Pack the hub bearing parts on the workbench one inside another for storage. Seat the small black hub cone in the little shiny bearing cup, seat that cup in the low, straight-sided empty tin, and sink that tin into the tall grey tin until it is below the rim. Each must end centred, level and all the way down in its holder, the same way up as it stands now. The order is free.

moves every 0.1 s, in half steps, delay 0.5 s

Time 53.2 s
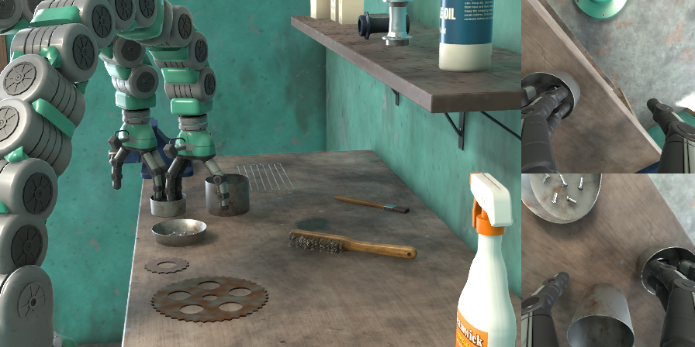C515 R462626683503600498419504558112t500435645i512564647m488564646e436523635 L427626708497600502419497558112t500565645i512436647m488437647e385525672

Li500501500
Ri500498500m500497501 Li500502500
Ri500497500 Lm500503501
hold
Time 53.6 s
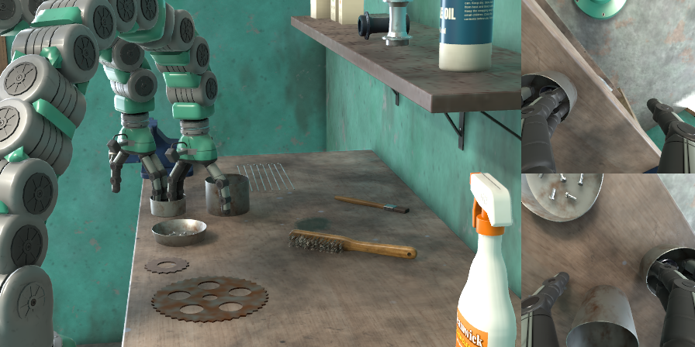C515 R462627683503600498419504558112t500435645i512564647m488564646e436524635 L427627708497600502419497558112t500565645i512436647m488436646e385526673

R502500498i500497501m500496501 L498500502i500503501
R504500498i500497501 Lm500504501
R504494498 L498494502i500504501
R502488498i500496501m500495501 L498488502m500505501
R502484498i500495501m500494501 L498484502i500505501
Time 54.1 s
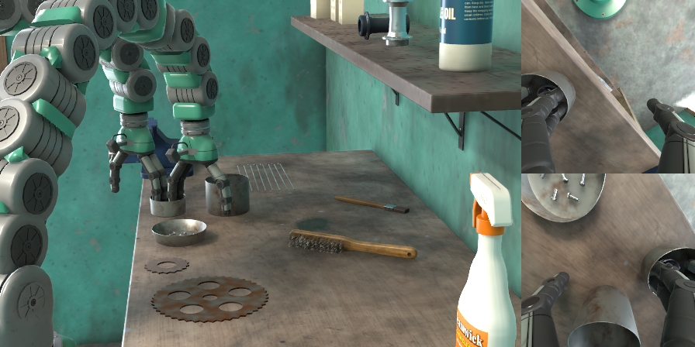C515 R463627682503600498419504558114t500435645i512565646m488566646e437524635 L426627709497600502419497558114t500565645i512434646m488434646e385526673

R502484498 L498484500m500506502
Rm500493501 Li500506502m500507502
R502494500i500494501 L498496502
Ri500494502 Li500507502m500508502
R504498500500500500500i500494502m500493502
